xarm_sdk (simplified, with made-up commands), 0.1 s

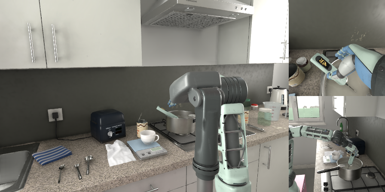R 865 -170 211, 23 49 -84, 89 -46 -2, 56, tips 13 5 105, 18 74 106, 3 74 105, -10 74 102, -23 76 91. Camera -149 465 468, 90 -39 -16, -40 -91 -3
arm.set_servo_cartesian([865.0, -169.7, 210.7, -178.5, -32.6, 61.5])
arm.set_gripper_position(588)
arm.move_thumb(12.6, 5.2, 104.7)
arm.move_index(17.7, 73.6, 105.7)
arm.move_middle(3.4, 73.6, 105.3)
arm.move_ring(-10.5, 74.4, 102.2)
arm.move_little(-23.0, 75.8, 91.4)

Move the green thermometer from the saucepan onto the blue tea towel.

arm.set_servo_cartesian([868.7, -165.0, 194.2, -179.6, -31.3, 61.8])
arm.set_gripper_position(591)
arm.move_thumb(12.7, 5.0, 104.7)
arm.move_index(17.6, 73.8, 105.7)
arm.move_middle(3.4, 73.8, 105.3)
arm.move_ring(-10.5, 74.2, 102.2)
arm.move_little(-22.9, 76.0, 91.7)
